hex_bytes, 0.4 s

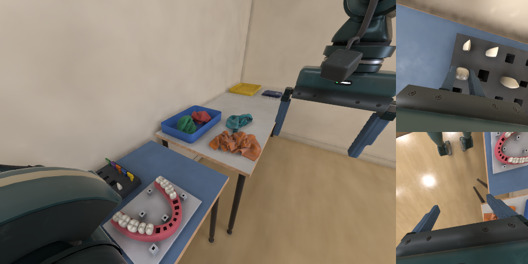R 219 153 230, 0 100 0, -82 0 58, 110. L -584 573 370, -28 94 17, 53 0 85, 29. Base. Camera 646, 0 52 85, 100 0 0

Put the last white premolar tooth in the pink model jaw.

80080080080080080000089D8AF5087CF804883C63800800800
